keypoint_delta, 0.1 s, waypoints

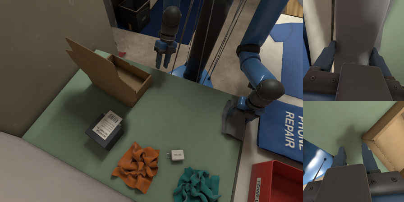R 38 592 518, -17 91 -39, -87 -32 -37, 36. L 394 672 271, -1 100 -2, -91 0 41, 73. Base. Camera 702, -2 88 47, 100 2 0

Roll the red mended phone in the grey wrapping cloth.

R501500500499500500499500499 L490505503509500499493500507 B500500500
